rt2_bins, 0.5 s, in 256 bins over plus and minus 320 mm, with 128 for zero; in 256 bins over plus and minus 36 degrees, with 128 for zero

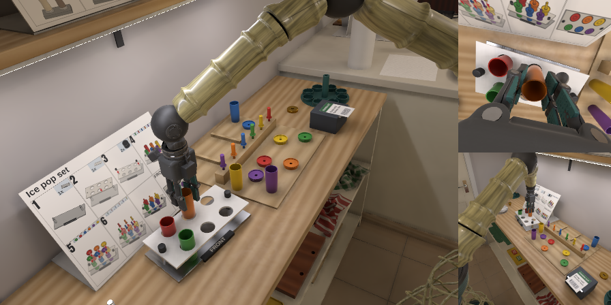R 868 90 984, 0 0 -100, -40 -92 0, 36. Base. Camera 492 711 1616, 29 -76 -58, -95 -30 -8

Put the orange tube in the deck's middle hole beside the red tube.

0 128 128 123 128 128 128 255 128 128 128
